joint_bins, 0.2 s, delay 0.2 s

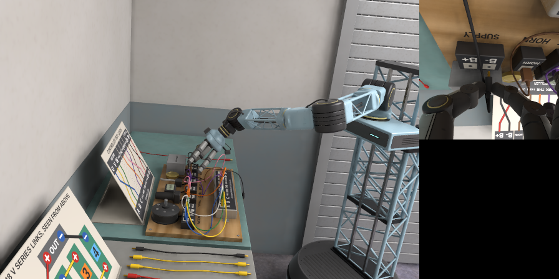R joints -31 91 -73 105 -38 -58 14, 853 -238 915, 68 -17 -71, 30 95 5, 6, tips 0 -17 175, 30 109 169, 0 13 178, -30 107 170. Torso joints 626. Base. Camera 1511 1387 1612, -39 -86 -32, -92 38 8

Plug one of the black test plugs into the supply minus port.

128 129 129 127 130 129 127 0 128 128 128 128 128 128 128 128 128 128 128 128 128 128 128 128
